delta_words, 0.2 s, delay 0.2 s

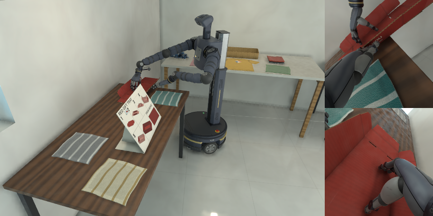R -247 908 1964, -1 100 -3, -34 -3 -94, 96, tips 15 -13 123, 21 102 125, 3 109 125, -12 106 121, -28 104 102. L -9 908 1890, -13 99 5, 93 14 -34, 27, tips 56 -104 74, 26 -140 101, 5 -151 104, -18 -144 97, -39 -120 88. Base. Camera 1703, -1 50 87, 100 1 0

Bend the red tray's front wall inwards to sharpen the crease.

R right 1 down 8 away 1 tipaway 1 tipright 1 close 8t500504501i500504499m500498500r500500500l500500500 L left 19 up 10 away 6 tipaway 0 open 2t500500500i501497496m500498498r500500500l499497497 B500500500
